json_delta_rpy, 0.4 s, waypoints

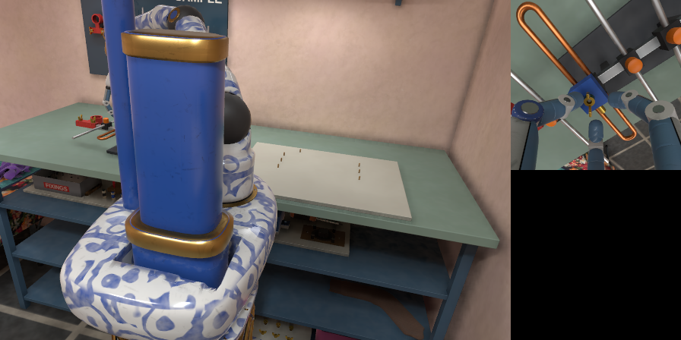R 416 476 135, -1 -1 -100, -94 -34 2, 33, tips 0 -25 147, 21 12 147, -21 12 146. Base. Camera -657 -234 500, 89 20 -41, 24 -97 6

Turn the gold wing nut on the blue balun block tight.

{"arm": {"position": {"x": -12.6, "y": 0.7, "z": -5.1}, "rotation": {"roll": -0.2, "pitch": -0.4, "yaw": -41.0}, "grip": 0.24, "thumb": {"thumb_x": 0.0, "thumb_y": 0.3, "thumb_z": -0.3}, "index": {"index_x": -0.2, "index_y": 0.9, "index_z": -0.4}, "middle": {"middle_x": -0.6, "middle_y": 0.4, "middle_z": 0.3}}, "base": {"forward": 0.0, "left": -0.1, "turn_left": 0.0}}
